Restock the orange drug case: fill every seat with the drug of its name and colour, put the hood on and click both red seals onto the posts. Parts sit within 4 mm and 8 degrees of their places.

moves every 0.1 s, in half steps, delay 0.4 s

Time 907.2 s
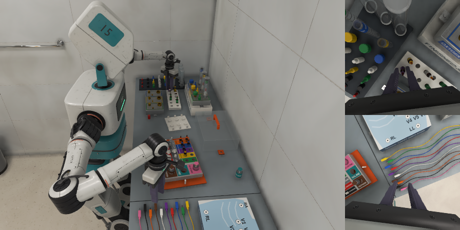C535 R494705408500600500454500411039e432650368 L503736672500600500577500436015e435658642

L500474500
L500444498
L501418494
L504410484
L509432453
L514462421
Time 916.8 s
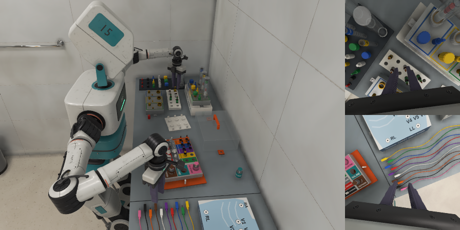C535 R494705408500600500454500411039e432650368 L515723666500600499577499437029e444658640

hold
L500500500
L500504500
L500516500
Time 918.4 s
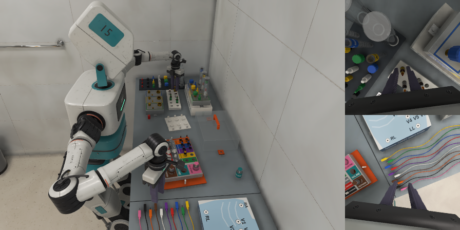C535 R494705408500600500454500411039e432650368 L514736673500600500577500436029e447660639

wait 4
L501472496
L502444490
L503426468500498500500
L507424444
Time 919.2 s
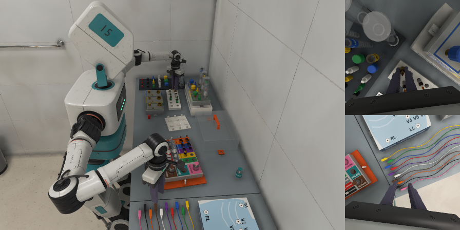C535 R494705408500600500454500411039e432650368 L514736673500600500577500436015e447660639

L510440424
L511460408
L512476398500498502500
L512486394
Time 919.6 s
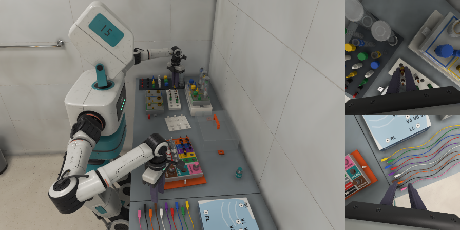C535 R494705408500600500454500411039e432650368 L515723668500600500577500436015e444657640

L515494393498498501500
L515500393
L513502392498498500500
L512500394498496500500e529496492
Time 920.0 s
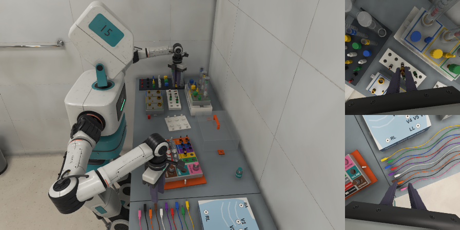C535 R494705408500600500454500411039e432650368 L517715648500600501578501437015e443657641

Re498498500 L514500395e537492490
L514502395
L512500394498498500500
L512500394
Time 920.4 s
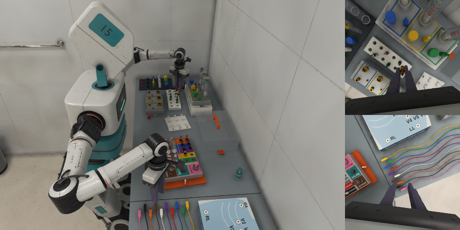C535 R494705408500600500454500411039e432650368 L520715621500600501579501439015e448657639

L514500395
Re500502500 L514500395500498502500e564494466
L514500395
L514500395498498500500
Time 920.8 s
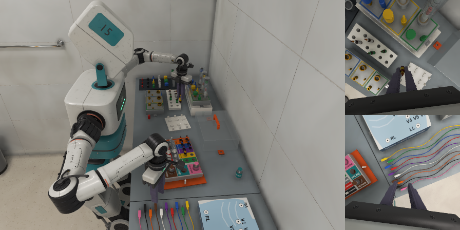C535 R494705408500600500454500411039e432650368 L523715601500600501580500440015e459656635

L512500394
L512500394498498500500
L514500395
L514500395500498500500
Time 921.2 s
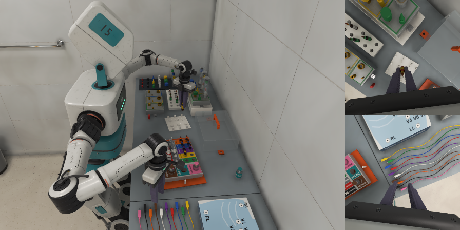C535 R494705408500600500454500411039e432650368 L526715574499600501581501441015e473656626

L514500395e556494429
L514500395499498498500e551488424
L514500395e545492420
L512500394498498500500
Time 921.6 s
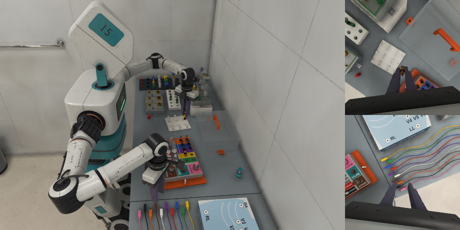C535 R494705408500600500454500411039e432650368 L529715551499600501582501442015e488656612

L512500394
L514500396498498500500
L514504398
L512512404500498498500
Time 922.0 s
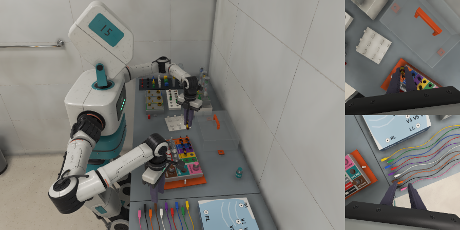C535 R494705408500600500454500411039e432650368 L531715530500600501582501443015e498654594

L510528430
L506544458
L505550481
L501544494
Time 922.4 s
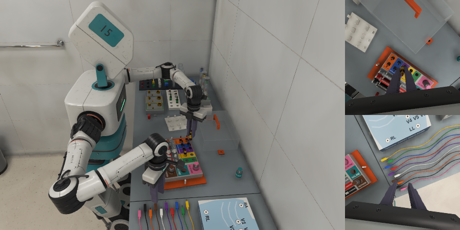C535 R494705408500600500454500411039e432650368 L534716505499600501583501445015e503654572

L500526500498500500500
hold
L500500500
hold
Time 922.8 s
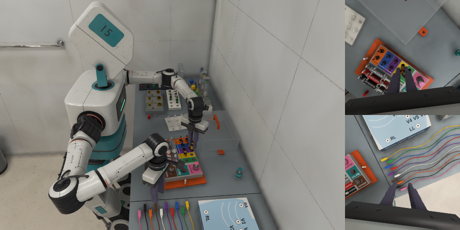C535 R494705408500600500454500411039e432650368 L535725499499600501583501445015e504659567

L500502500
L500508500
L500514500
L500514500
L500512500
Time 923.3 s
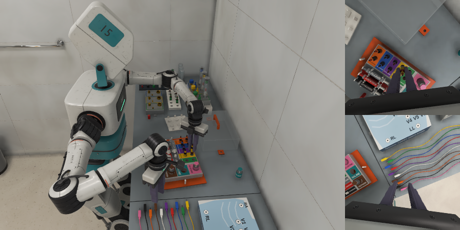C535 R494705408500600500454500411039e432650368 L535727499500600500583500445015e504660567

L500508500
hold
hold
hold
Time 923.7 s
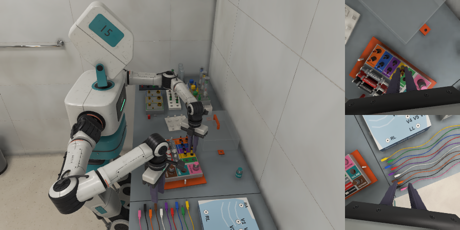C535 R494705408500600500454500411039e432650368 L535730499500600500583500445015e504661567

L500510500
L500518500
L500520500
L500518500500498500509
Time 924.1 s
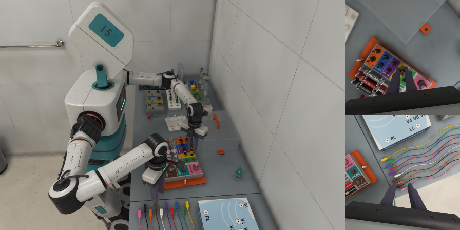C535 R494705408500600500454500411039e432650368 L535730499500600500583500445015e504661567

L500510500
hold
L500500500
hold
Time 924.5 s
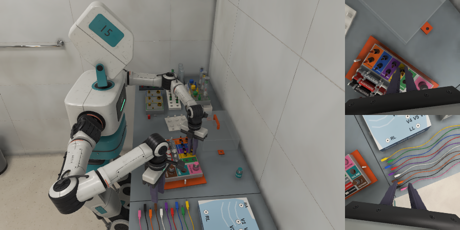C535 R494705408500600500454500411039e432650368 L535734499500600500584500445015e503663567

hold
hold
hold
hold
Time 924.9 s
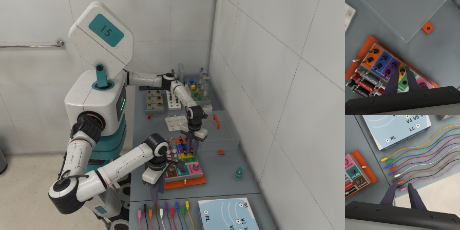C535 R494705408500600500454500411039e432650368 L535735499500600500584500446024e503663567

hold
L500474500
L500446502500500500505
L497430520
L494432544
L489456573500498500500
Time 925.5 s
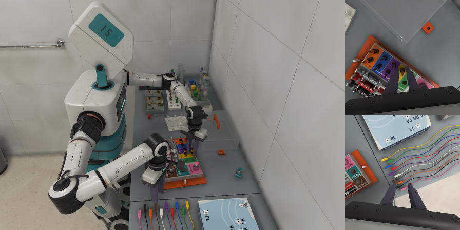C535 R494705408500600500454500411039e432650368 L535734499500600500584500446024e503662567

L486486593
L486500602500496502500
L486504602
L486504602501496502500
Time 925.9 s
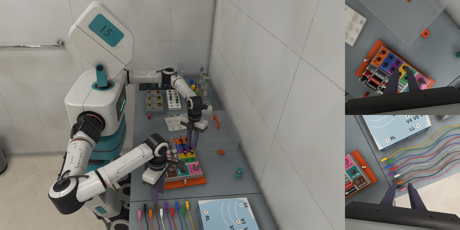C535 R494705408500600500454500411039e432650368 L534720506500600500584500446029e503656577

L486504602
L485504601502498500500
L484504603500496500500
L486504604
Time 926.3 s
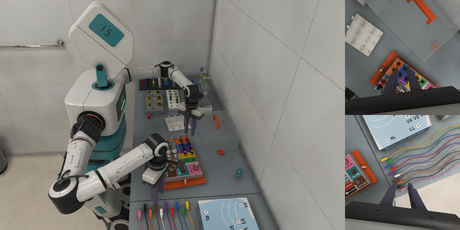C535 R494705408500600500454500411039e432650368 L531720528500600499585500448029e496657598

L486504602502496500500
L487504600
L486504602501498502500e440494554
L486504602500496502500
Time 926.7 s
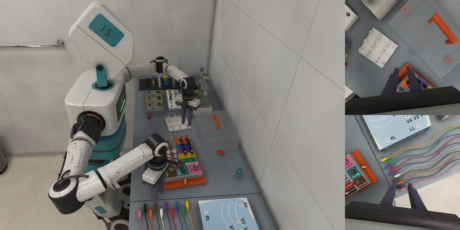C535 R494705408500600500454500411039e432650368 L528721551500600499587499450029e485658616

L486502602500496500500
L486504602502496500500
L486504602
L486504602502498500500
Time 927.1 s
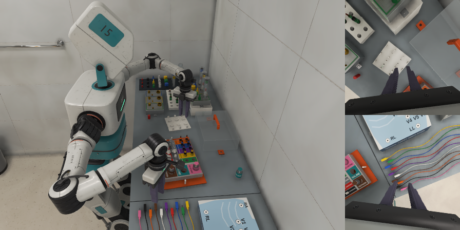C535 R494705408500600500454500411039e432650368 L525721573500600500588500452029e471657628

L486502602500496500500
L486502602500496500500
L486504602502496500500
L485504599
